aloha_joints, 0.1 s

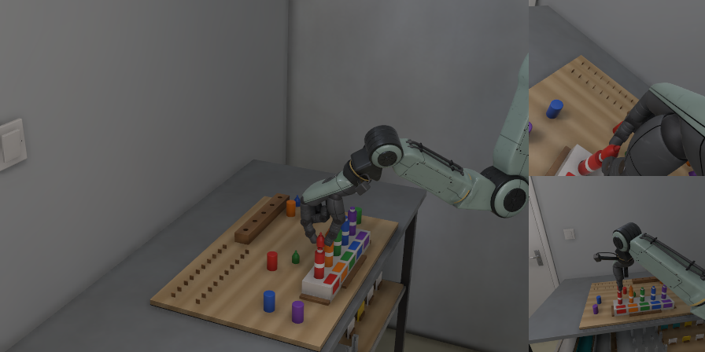R joints -55 8 113 -24 -93 36, 430 377 154, 0 0 -100, 98 20 0, 4, tips 20 38 148, 21 70 150, 8 54 76, -14 51 67. Torso joints 700. Base. Camera -293 1582 899, 54 -74 -39, -81 -59 0
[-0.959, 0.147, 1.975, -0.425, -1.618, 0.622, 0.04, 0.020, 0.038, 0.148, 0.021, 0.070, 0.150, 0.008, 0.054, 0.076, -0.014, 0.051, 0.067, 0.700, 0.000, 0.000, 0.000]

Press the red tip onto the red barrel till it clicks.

[-0.956, 0.143, 1.964, -0.424, -1.604, 0.626, 0.00, 0.021, 0.051, 0.145, 0.023, 0.058, 0.146, 0.008, 0.054, 0.076, -0.014, 0.051, 0.067, 0.700, 0.000, 0.000, 0.000]
